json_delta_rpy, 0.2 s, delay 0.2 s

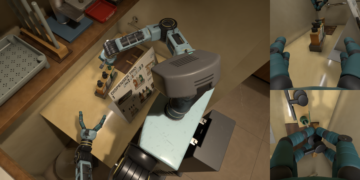R 531 -224 237, 37 -20 -91, 93 13 35, 1, tips 19 -8 129, 19 9 129, -19 10 130, -19 -14 131. L 408 98 164, 44 -90 -7, -89 -43 -13, 112, tips 19 66 131, 19 -66 131, -19 -66 131, -19 66 131. Base. Camera 85 240 1099, 20 -40 -90, -85 -52 4

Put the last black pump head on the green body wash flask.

{"right": {"position": {"x": -0.4, "y": 0.5, "z": -0.7}, "grip": 0.00}}
